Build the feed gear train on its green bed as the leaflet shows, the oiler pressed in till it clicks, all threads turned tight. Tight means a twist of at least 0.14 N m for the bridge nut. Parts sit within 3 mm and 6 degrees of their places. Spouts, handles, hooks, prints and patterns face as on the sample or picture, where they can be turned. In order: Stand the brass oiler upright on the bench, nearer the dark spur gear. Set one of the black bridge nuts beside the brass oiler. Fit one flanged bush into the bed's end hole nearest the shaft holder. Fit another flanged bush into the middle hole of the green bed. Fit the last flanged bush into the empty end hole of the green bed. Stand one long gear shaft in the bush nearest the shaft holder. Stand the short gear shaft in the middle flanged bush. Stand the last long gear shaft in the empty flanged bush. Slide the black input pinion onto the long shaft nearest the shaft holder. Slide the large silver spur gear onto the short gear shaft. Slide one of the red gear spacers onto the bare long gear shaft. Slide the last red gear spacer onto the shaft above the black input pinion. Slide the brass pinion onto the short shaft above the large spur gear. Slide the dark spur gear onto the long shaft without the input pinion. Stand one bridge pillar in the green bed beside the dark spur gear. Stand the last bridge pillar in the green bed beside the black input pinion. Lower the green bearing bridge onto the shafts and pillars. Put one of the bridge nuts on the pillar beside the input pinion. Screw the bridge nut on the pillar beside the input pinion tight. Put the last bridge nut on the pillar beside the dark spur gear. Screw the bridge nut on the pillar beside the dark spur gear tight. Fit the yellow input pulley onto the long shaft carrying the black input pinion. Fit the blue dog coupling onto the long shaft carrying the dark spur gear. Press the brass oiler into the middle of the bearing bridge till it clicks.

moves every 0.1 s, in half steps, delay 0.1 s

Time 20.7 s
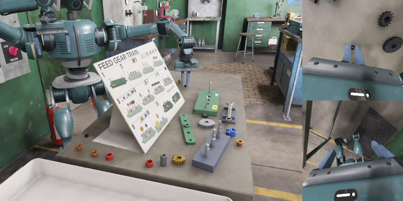C523 R390554514500600500410500457110e317510502 L540603538500600500400500501011e517537609

L500510500
L499512502
L499514502
L500512500
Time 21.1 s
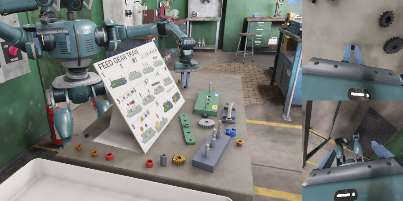C523 R390554514500600500410500457110e317510502 L540605538500600500400500501011e517538609

L500500500
hold
hold
hold
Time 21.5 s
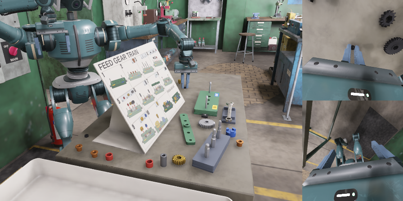C523 R390554514500600500410500457110e317510502 L539605538500600500400500501011e517538609

hold
hold
L502500501500500500519
hold
hold
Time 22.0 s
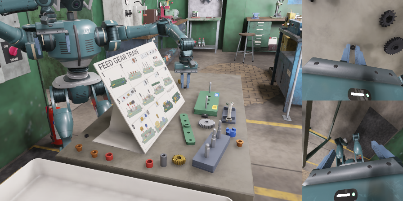C523 R390554514500600500410500457110e317510502 L540605538500600500400500501025e517538609

hold
L500498500
L500490500
L500480500
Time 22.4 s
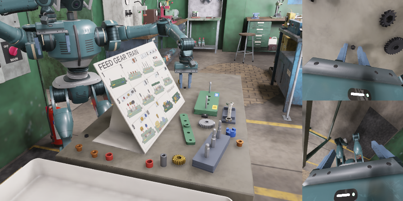C523 R390554514500600500410500457110e317510502 L540605538500600500400500501030e517537609

L508462508
L518444519
L528430531
L533426540
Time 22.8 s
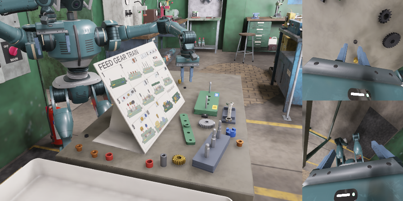C523 R390554514500600500410500457110e317510502 L542596541500600499400500501030e517536611

L538426544
L540428545
L537440542
L529456534
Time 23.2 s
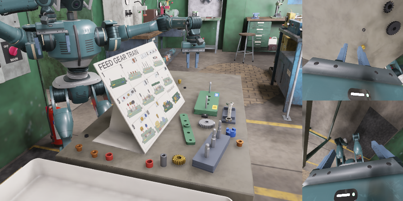C523 R390554514500600500410500457110e317510502 L551579551500600499400500501030e516533617

L520480524
L512498512
L505504504
hold
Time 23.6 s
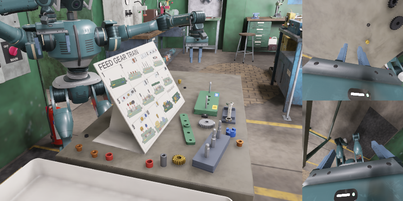C523 R390554514500600500410500457110e317510502 L554577554500600499400500501030e516533619

hold
L500500500
B499501499
B497503498
B495505496
B494507495
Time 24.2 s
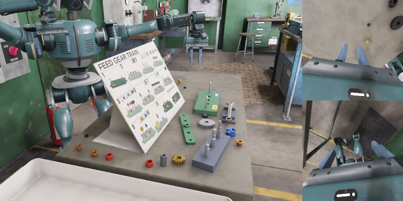C523 R390554514500600500410500457110e317510504 L554577555500600500400500502030e517533619

B493508494
B491510492
B489511491
B488513490
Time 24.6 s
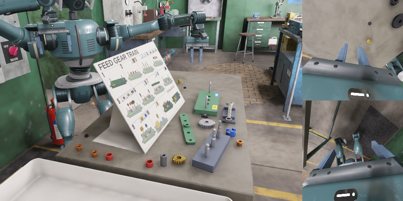C523 R390554519500600500409500459110e317510510 L555577556500600500400500504030e519533621

B486515489
B485517487
B483518486
B482520484
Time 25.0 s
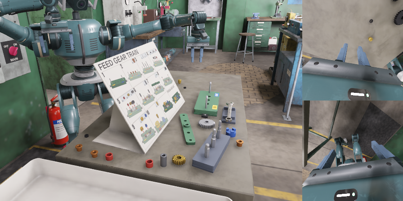C523 R391554526500600500408500462110e317510518 L556577558500600500400500507030e522533624

B480521483
B479523482
B478524482
B477526480
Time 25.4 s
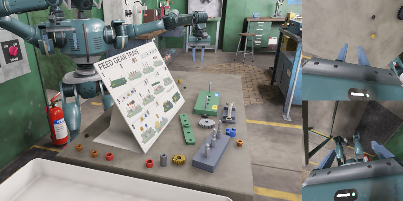C523 R391554538500600500406500467110e318510537 L559577561500600500401500512030e529533630

B476527479
B474529478
B473530477
B472531476
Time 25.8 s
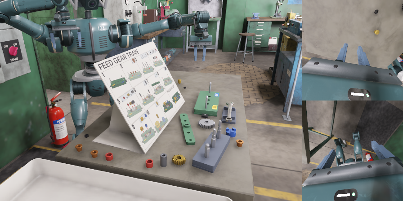C523 R394554552500600500404500473110e320510556 L562577565500600500402500518030e537533635

B471533475
B469534474
B468535473
B468535473
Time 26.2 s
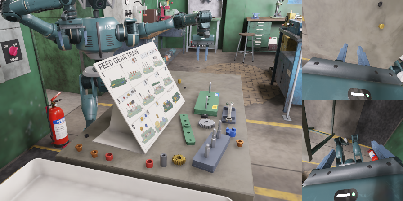C523 R397554569500600500402500480110e324510579 L566577569500600500403500526030e547533641

B468537472
B467538471
B465539470
B464539470
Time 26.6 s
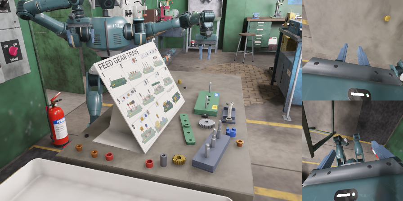C523 R403554587500600500401500489110e331510603 L571577573500600500406500534030e558533646

B464540469
B464541469
B464542469
B463542468
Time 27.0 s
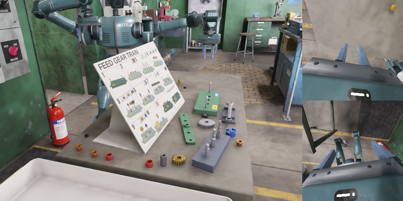C523 R410554607500600500400500498110e340510629 L576577577500600500409500542030e570533652

B462542467
B462543467
B462543468
B462543467
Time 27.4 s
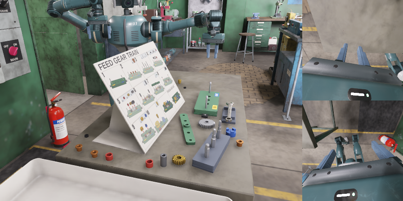C523 R420554626500600500400500507110e353510655 L583577581500600499414500550030e584533655

B461543467
B461544467
B461544467
B462544467
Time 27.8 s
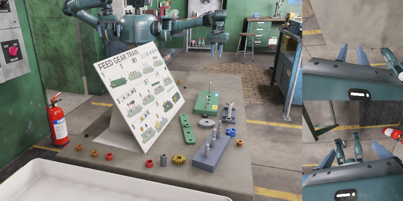C523 R432554645500600500401500517110e368510681 L590577584500600500419500559030e598533658

B462543467
B462543467
B462543467
B462543467
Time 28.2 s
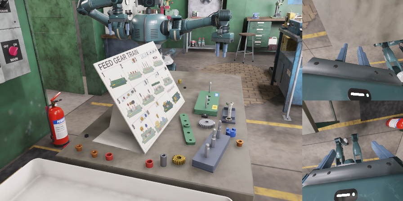C523 R446554662500600500404500526110e386510704 L597577586500600500425500566030e612533659

B462542468
B463541468
B464541469
B465541469
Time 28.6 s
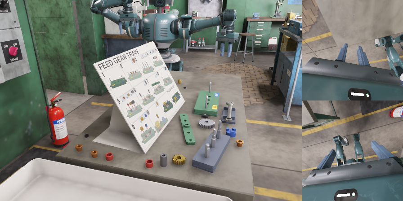C523 R461554678500600500407500536110e405510725 L604577588500600500432500573030e626533659

B465540470
B465539470
B466537471
B467537472
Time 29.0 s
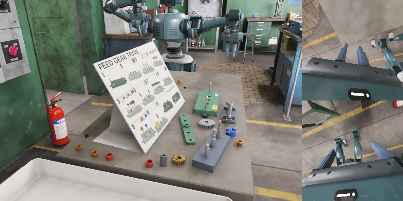C523 R477554691500600500410500544110e424510743 L611577589500600500439500579030e639533658

B468536472
B468535473
B469534474
B470533475
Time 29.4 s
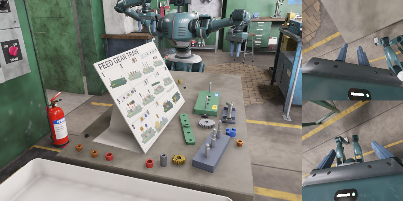C523 R491554702500600500414500551110e443510758 L617577589500600500445500584030e650533656

B472532476
B473530477
B474529478
B475527478
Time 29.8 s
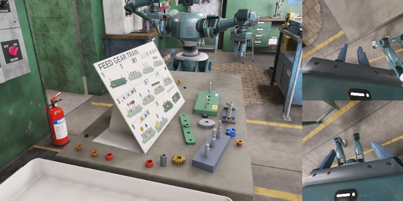C523 R505554710500600500418500557110e461510769 L622577589500600500451500587030e660533653

B476526479
B478525481
B479524482
B480522483
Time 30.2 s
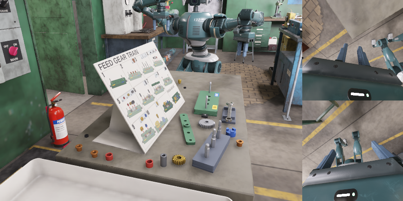C523 R517554717500600500421500562110e476510778 L627577589500600500456500590030e668533650

B481520484
B483518486
B485517487
B486516488
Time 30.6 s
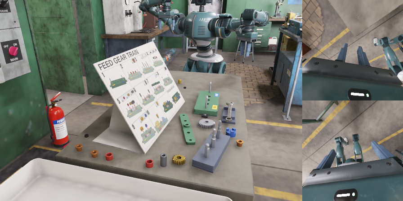C523 R526554721500600500424500565110e487510784 L630577588500600500460500592030e674533648

B487514489
B489512491
B490510492
B492508493
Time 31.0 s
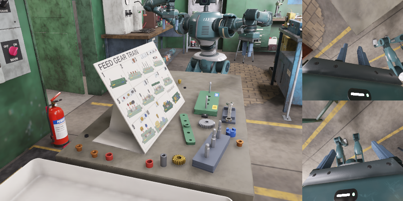C523 R533554724500600500426500567110e495510787 L632577588500600500463500593030e678533647

B494507495
B495505496
B497503498
B498501499
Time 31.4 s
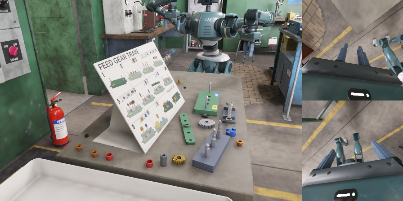C523 R536554725500600500427500568110e498510789 L633577587500600500465500594030e680533646

hold
B500502499
B500504498
B500505497
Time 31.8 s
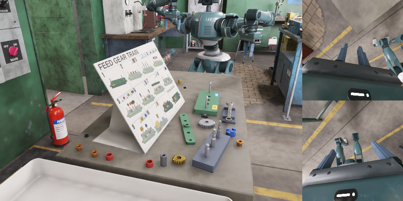C523 R536554725500600500427500569110e499510789 L633577587500600500465500594030e680533645

B499506496
B499507495
B499509494
B499510494
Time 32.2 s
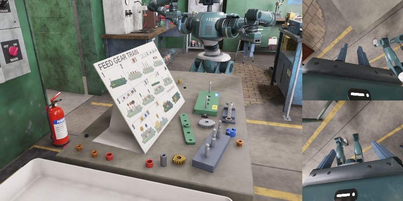C523 R538554725500600500428500569110e502510789 L634577586500600500466500594030e681533643

B498512493
B498513492
B498515491
B498516491
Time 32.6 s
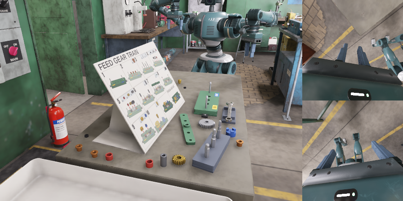C523 R541554723500600500429500571110e506510788 L634577583500600500468500595030e682533639

B498517490
B498518489
B497520488
B497521487
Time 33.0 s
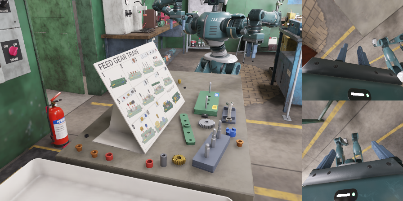C523 R546554721500600500432500573110e514510787 L634577577500600500471500596030e685533631

B497522486
B497524485
B497525485
B497526484
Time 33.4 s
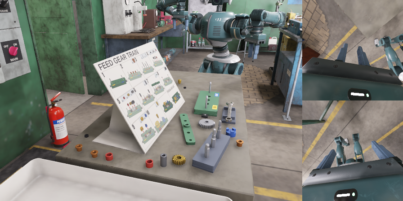C523 R551554719500600500435500576110e521510786 L634577572500600500474500597030e686533625

B497527483
B497528483
B497529482
B496531482
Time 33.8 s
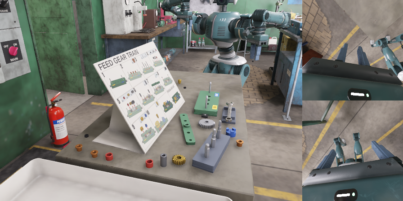C523 R558554715500600500438500579110e531510784 L634577564500600500479500598030e689533615

B496532481
B496532480
B496533479
B496534479
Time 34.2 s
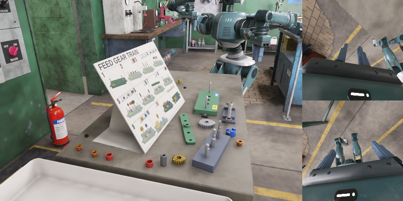C523 R568554710500600500443500582110e546510780 L634577555500600500485500599030e691533600

B496535479
B496536478
B496537478
B496538477
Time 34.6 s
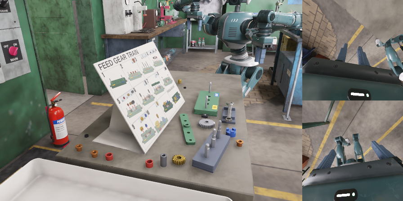C523 R576554704500600500449500586110e560510775 L632577545500600500492500600030e693533586

B496538477
B495538476
B495539476
B495540476
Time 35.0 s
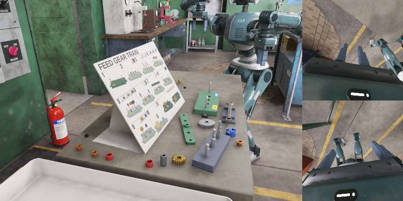C523 R584554698500600500454500589110e570510771 L630577536500600500498500600030e693533575

B496541475
B496541475
B496541475
B495542475
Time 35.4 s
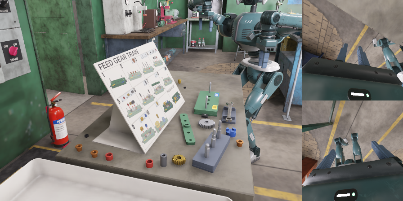C523 R594554689500600500461500592110e588510762 L627577524500600500506500600030e693533556

B495542474
B495542474
B495542474
B495543474
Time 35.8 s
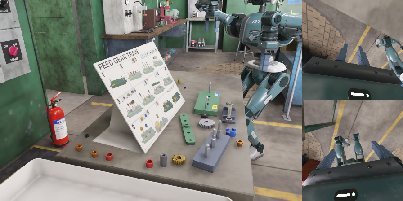C523 R603554680500600500468500595110e602510753 L623577513500600500514500599030e691533540

B495543474
B496543474
B496543474
B495543474
